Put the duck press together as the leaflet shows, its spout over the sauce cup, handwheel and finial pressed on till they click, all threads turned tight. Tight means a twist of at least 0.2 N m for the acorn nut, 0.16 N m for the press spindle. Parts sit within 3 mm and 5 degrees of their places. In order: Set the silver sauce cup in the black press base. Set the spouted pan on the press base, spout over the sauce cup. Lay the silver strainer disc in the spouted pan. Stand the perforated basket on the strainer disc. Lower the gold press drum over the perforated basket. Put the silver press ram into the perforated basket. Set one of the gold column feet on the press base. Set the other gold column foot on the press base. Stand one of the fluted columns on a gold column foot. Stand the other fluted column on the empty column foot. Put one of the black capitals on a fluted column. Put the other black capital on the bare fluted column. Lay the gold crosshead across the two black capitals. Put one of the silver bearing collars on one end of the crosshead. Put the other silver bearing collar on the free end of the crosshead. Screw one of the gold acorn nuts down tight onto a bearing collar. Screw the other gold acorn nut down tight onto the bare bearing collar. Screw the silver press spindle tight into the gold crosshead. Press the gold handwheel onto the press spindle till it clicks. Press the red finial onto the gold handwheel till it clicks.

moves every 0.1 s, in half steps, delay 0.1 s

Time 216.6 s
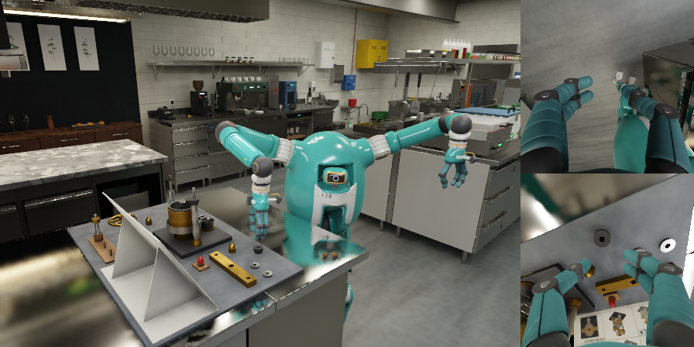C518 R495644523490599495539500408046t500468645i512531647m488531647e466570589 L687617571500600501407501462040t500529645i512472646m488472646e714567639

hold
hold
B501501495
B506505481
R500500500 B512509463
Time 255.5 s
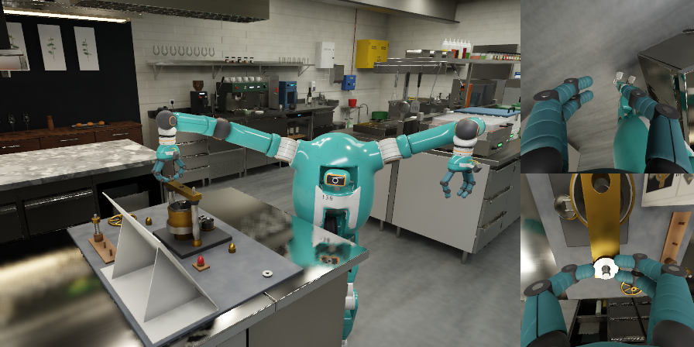C518 R411611565500600496425497434023t500476629i512516631m488516631e455571625 L677617544500600501402501480040t500529645i512472646m488472646e716567606

Rt500503499i500497499m500497499
Rt500500499i500499500m500499500
Rt500498500i500502500m500502500
Rt500497500i500503500m500503500
Rt500496500i500504500m500504500
Rt500493500i500510500m500510500
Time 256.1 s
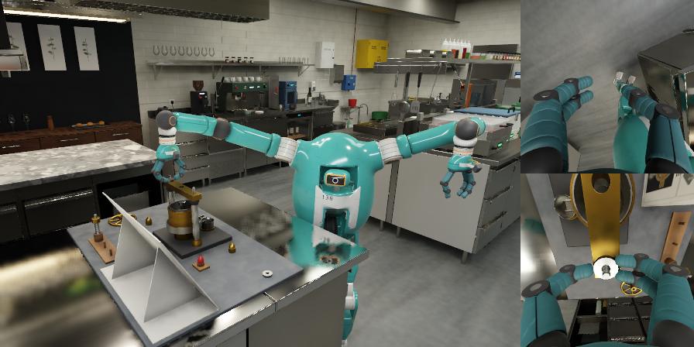C518 R411611565500600496425497434029t500473629i512519631m488519631e455571625 L677617544500600501402501480040t500529645i512472646m488472646e716567606

Rt500496500m500510499
Rt500499500
hold
Rm500501500
Rt500501500i500501499
hold
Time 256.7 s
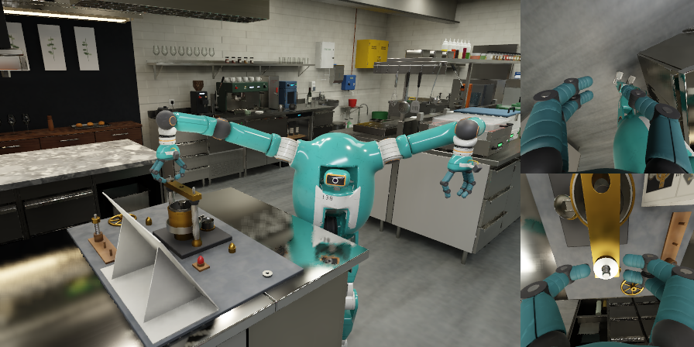C518 R411611565500600496425497434041t500470629i512528631m488528630e455571625 L677617544500600501402501480040t500529645i512472646m488472646e716567606

R500490500
R500472500e508486490
R507452494e511478485
R520438489500498500500e515474482
R541440481502492500500
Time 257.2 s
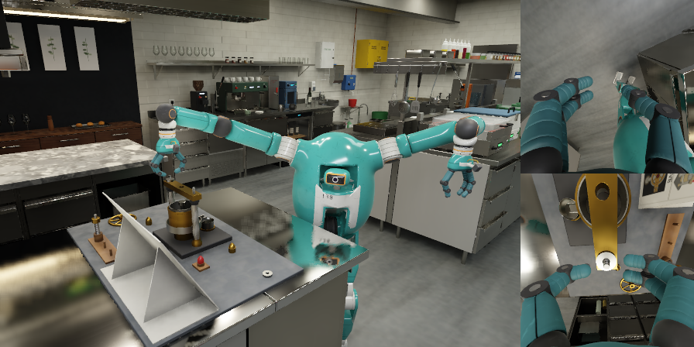C518 R413602564500600496425497434041t500470629i512528630m488528630e457568622 L677617544500600502402501480040t500529645i512472646m488472646e716567606

R561442470500486500500
R576454463500484500500
R581466459502480500500
R583480457502478500500
R583494451502478500500
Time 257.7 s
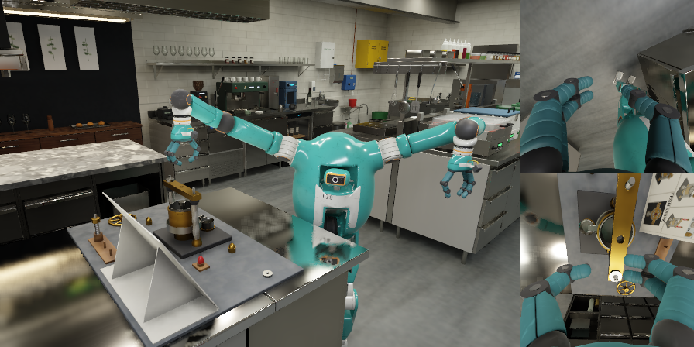C518 R433591554500600497437498422041t500470629i512528630m488528630e460563618 L677617544500600501402501480040t500529645i512472646m488472646e716567606

R581508449502478500500e513486477
R576522448502478500500
R570536447502478500500
R562552447500480498500
R548566448500484498500
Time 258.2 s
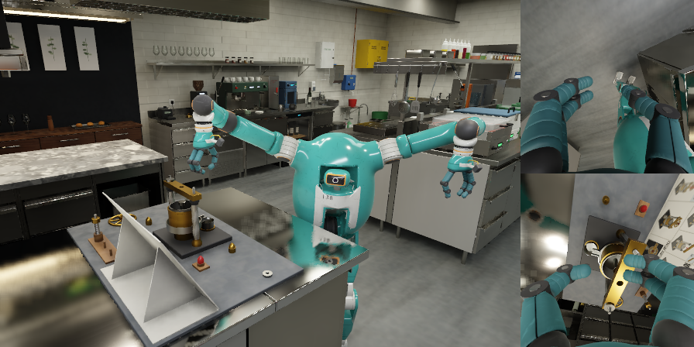C518 R453598540500600499454499411041t500470629i512528630m488528630e463562611 L677617544500600501402501480040t500529645i512472646m488472646e716567606

R539576452500488500500
R527582457500492500500
R520586461e504518472
R512590462e506518472
R509592465
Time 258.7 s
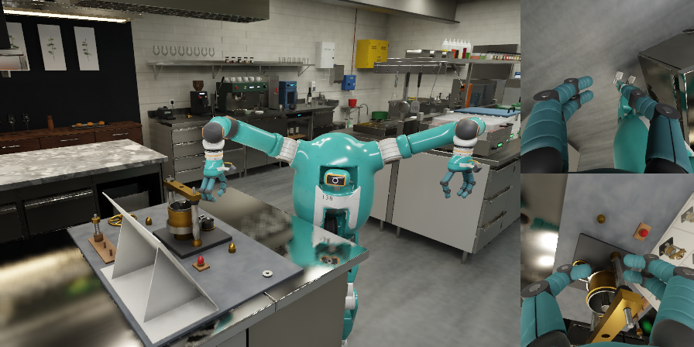C518 R460621528500600500460500408041t500470629i512528630m488528630e465568602 L677617544500600502402501480040t500529645i512472646m488472646e716568606

R505590468
R502594471
R502584471
R505568474
R508550480
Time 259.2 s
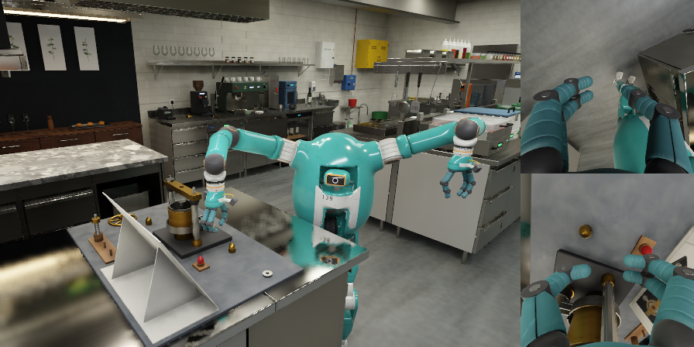C518 R461643520500600499460499409041t500470629i512528630m488528630e466577594 L677617544500600501402501480040t500529645i512472646m488472646e716567606

R509534484
R508520488
R505508495
hold
hold
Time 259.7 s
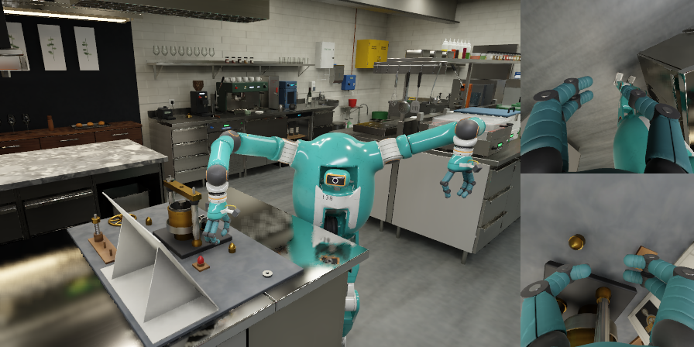C518 R463648517500600499460499408041t500470629i512528630m488528630e468579591 L677617544500600501402501480040t500529645i512472646m488472646e716567606

B500500501
R500500500 B497498511
B492494528
B488490545
B486489553
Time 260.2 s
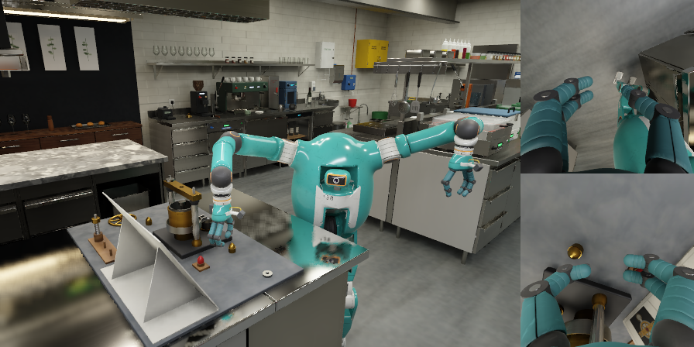C518 R471648511500600499467499406041t500470629i512528630m488528630e470579585 L683617554500600502404501473040t500529645i512472646m488472646e716567619

B487489552
B490491542
B494495525
hold
hold
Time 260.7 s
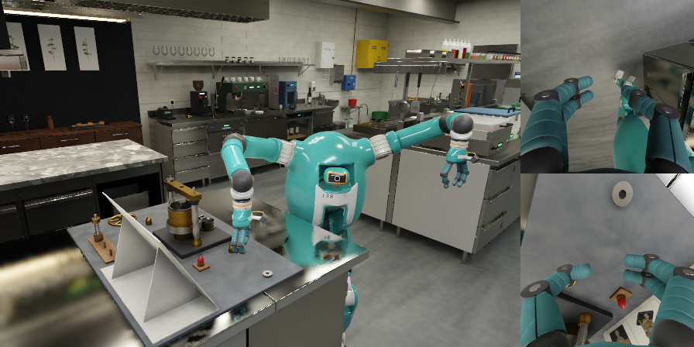C518 R484649502500600499479499402041t500470629i512528630m488528630e474579576 L689617572500600501408501461040t500529645i512472646m488472646e715567640

hold
hold
hold
hold
hold
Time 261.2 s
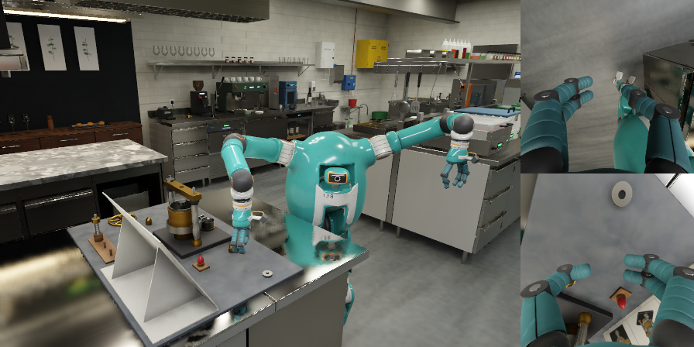C518 R484648502500600499479499402041t500470629i512528630m488528630e474579576 L689617571500600501408501461040t500529645i512472646m488472646e715567640

hold
R511492493500496500500
R525486484500492500500
R543494472500488500500
R558512465502486500500
R565530461502486502500
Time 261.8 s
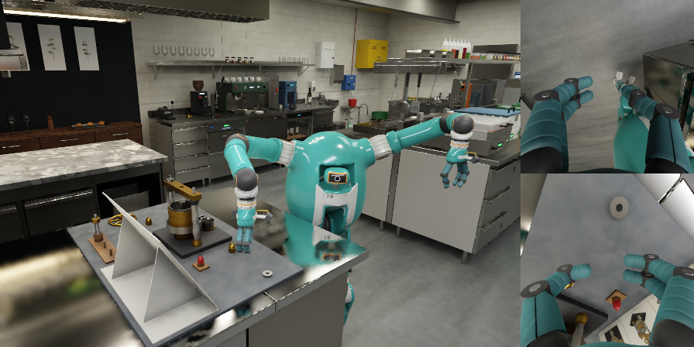C518 R493648497500600499487499401041t500470629i512528630m488528630e481581570 L689617571500600501408501461040t500529645i512472646m488472646e715567640

R565540463500488502500
R551544472500492500500
R535544482
R517540492
R504530499
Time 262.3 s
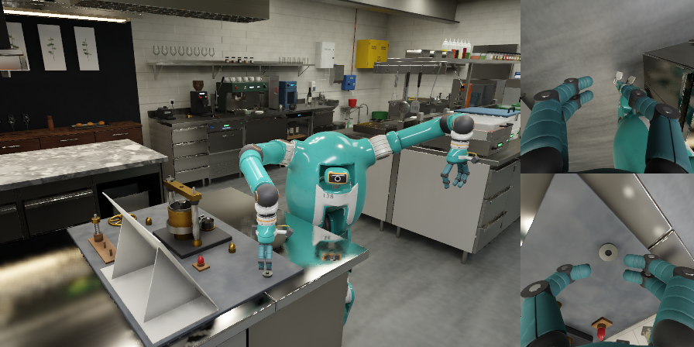C518 R504658490500600500493500400041t500470629i512528630m488528630e492589563 L689617571500600501408501461040t500529645i512472646m488472646e715567640

R498516500
hold
hold
R500508500498498500500
R500516498e504500499
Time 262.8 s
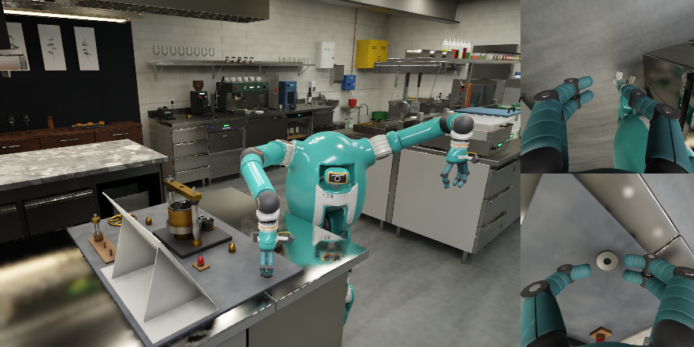C518 R504661490500600500493500400041t500470629i512528630m488528630e491590563 L689617571500600501408501461040t500529645i512472646m488472646e715567640

R500520498e507504496
R502518498
R500520502
R500512500
R500506500
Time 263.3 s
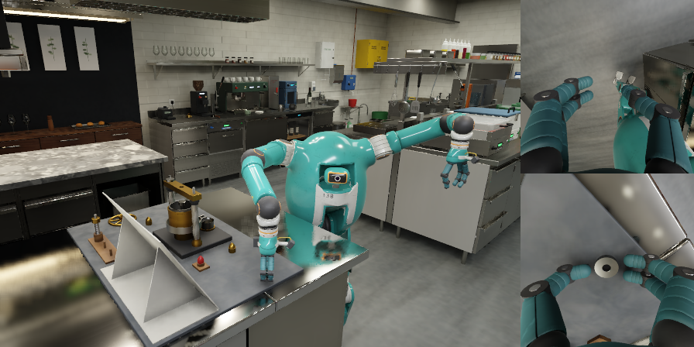C518 R504666490499600499494499400041t500470629i512528630m488528630e492592562 L689617571500600502408501461040t500529645i512472646m488472646e715567640

hold
hold
Rt500504500i500496500m500496500
Rt500505500
Ri500495500m500495500
Ri500496500m500495500
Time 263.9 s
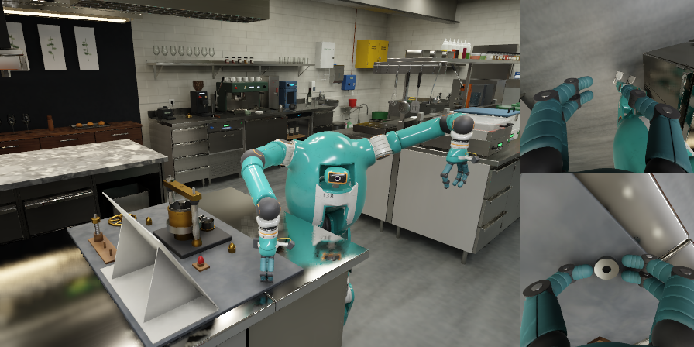C518 R504666490499600499494499400034t500474629i512525630m488525630e492592562 L689617571500600501408501461040t500529645i512472646m488472646e715567640

Rt500502501i500496501
Rt500502501i500496501m500496501
Rt500503500i500496500m500496500
R500504498500500502500t500504500i500495500m500495500
Rt500504500i500495500m500495500
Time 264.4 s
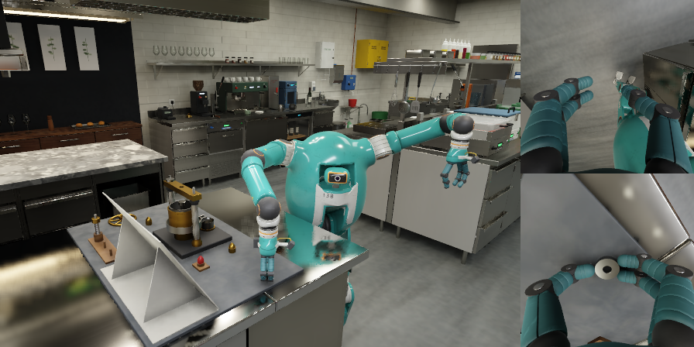C518 R504666490499600499494499400026t500476629i512520630m488519630e492592562 L689617571500600501408501461040t500529645i512472646m488472646e715567640

Rt500499500i500495500m500500501
Rt500500499i500499500m500499500
R498504500t500502499i500499499m500498499
Rt500505498i500498498m500497498
Ri500498499
Rt500506499i500497499m500496499
hold
